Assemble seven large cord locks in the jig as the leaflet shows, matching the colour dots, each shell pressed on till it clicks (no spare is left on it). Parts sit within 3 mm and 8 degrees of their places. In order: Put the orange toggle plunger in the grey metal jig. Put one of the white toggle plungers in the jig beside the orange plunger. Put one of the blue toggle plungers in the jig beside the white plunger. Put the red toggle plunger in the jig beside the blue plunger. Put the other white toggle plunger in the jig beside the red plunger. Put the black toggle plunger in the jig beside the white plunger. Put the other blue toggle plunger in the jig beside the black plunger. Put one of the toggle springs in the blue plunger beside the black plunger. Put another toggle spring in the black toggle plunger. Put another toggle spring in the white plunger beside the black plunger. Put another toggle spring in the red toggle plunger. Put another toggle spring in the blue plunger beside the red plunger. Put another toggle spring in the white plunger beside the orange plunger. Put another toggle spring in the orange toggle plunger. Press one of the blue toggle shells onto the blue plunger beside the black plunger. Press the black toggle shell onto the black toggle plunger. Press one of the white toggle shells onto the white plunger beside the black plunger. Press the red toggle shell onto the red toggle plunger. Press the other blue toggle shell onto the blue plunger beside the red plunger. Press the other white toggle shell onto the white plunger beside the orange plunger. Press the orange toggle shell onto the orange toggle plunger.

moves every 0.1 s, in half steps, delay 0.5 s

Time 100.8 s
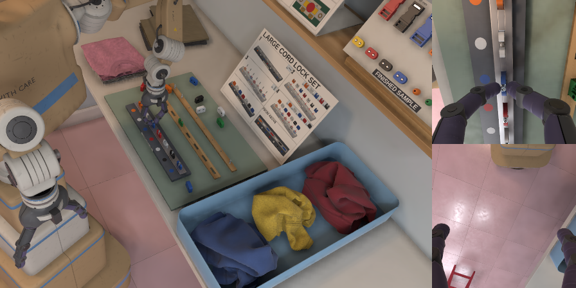C549 R449700352500600500562500579126t500426646i500574647e399624334 L483774507498600498585503553010t500513646i500487647e486663547

L511466524500494500500
L525474553502488499500
L537486576502482499500
L542492587502478499500e456478524
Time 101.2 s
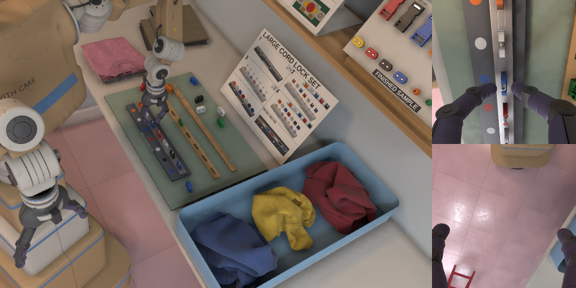C549 R449700352500600500562500579126t500426646i500574647e399624334 L483773507498600498585503553017t500517646i500484647e485662547

L546496590501474497500e462484519
L545496588502472499500e474492512
L545498588502474499500
L541502586503476498500
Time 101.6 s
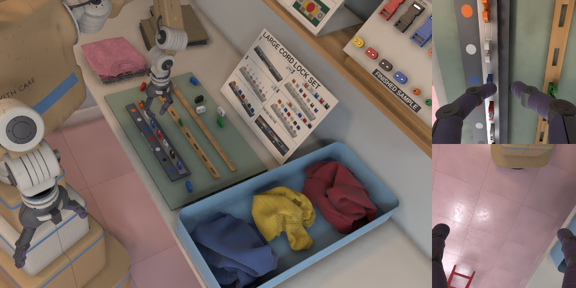C549 R449700352500600500562500579126t500426646i500574647e399624334 L488768517498600498580502560017t500517646i500484647e477657553

L538504578503480498500
L530512562502486499500
L520516542502490499500
L509518521
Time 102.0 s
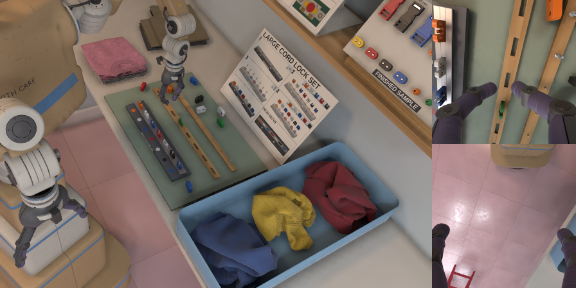C549 R449700352500600500562500579126t500426646i500574647e399625334 L498768535499600498568502574017t500517646i500484647e471654556

L503512508
L498504501
hold
hold
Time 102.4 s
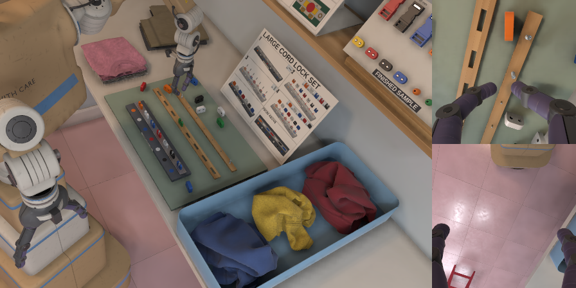C549 R449700352500600500562500579126t500426646i500574647e399625334 L506771549499600499559501581017t500517646i500484647e474655555

L497506499
L497514499
L497518499
L497516499
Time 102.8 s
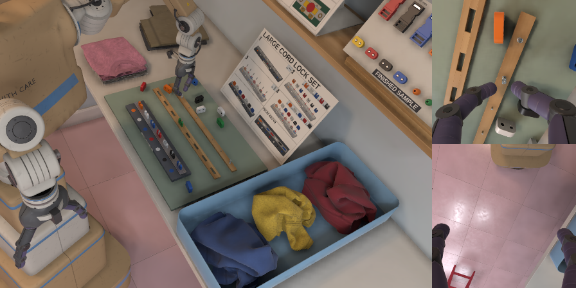C549 R449700352500600500562500579126t500426646i500574647e399625334 L506773550500600500558500581017t500517646i500484647e475656554

L497510499
L497504499
hold
hold
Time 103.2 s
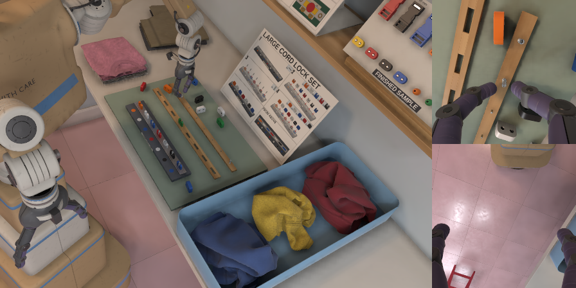C549 R449700352500600500562500579126t500426646i500574647e399625334 L506776550500600500558500581017t500517646i500484647e477658553

hold
L497498499t500494500i500506500
hold
Lt500495500i500506500
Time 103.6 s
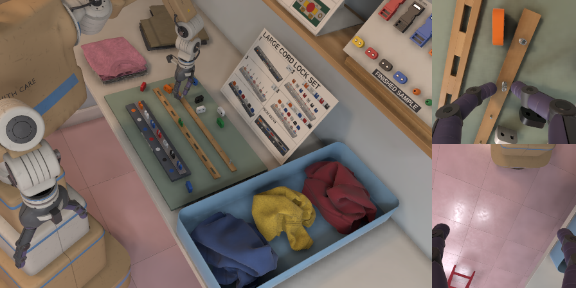C549 R449700352500600500562500579126t500426646i500574647e399625334 L506778550500600500558500581017t500517646i500484647e478659552

L497496499t500497499i500504499
L497484499t500499500i500502500
L496460498
L485446484500506500500
L463446462500516500500i500501499e458474520
L448458441500526500500t500499499e465480515
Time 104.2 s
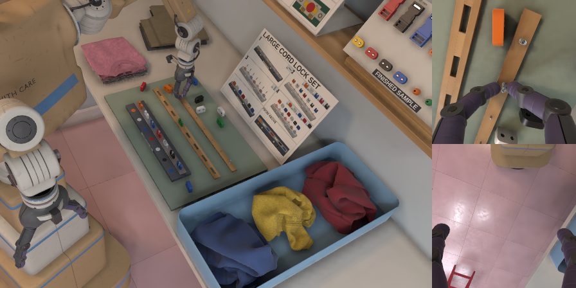C549 R449700352500600500562500579126t500426646i500574647e399625334 L506778550500600500558500581005t500511646i500489647e478659552

L436474427500534500500i500501499e479484509
L430490421500536500500e494494502
L431496423498532501500e503502498
L436498427498528501500i500502499e511508495
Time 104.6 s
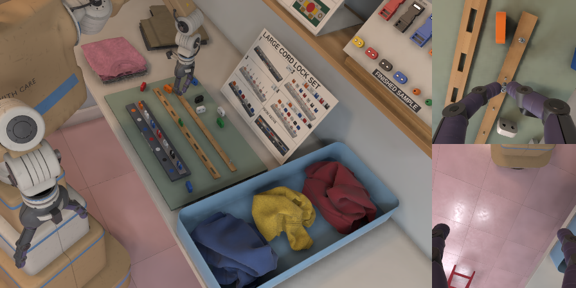C549 R449700352500600500562500579126t500426646i500574647e399624334 L504771547500600500561500580005t500511647i500490647e471654556

L447498439498520501500e517512494
L459502455498510501500t500498499
L473506472500504500500t500498500
L484508486
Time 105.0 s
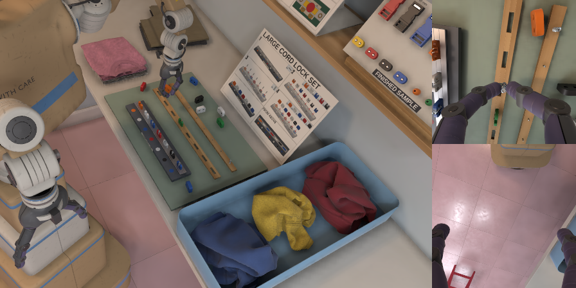C549 R449700352500600500562500579126t500426646i500574647e399624334 L491767532501600500577499563004t500511646i500490647e469652557

hold
hold
hold
L487498494496500500500
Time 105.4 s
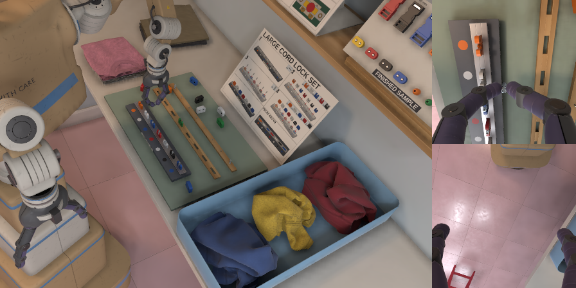C549 R449700352500600500562500579126t500426646i500574647e399624334 L482767521500600500584500554004t500510646i500490646e472654555

L476500489494500502500t500499499i500502500
L475502487494500502500
L482504490i500503500
L490508495i500503499
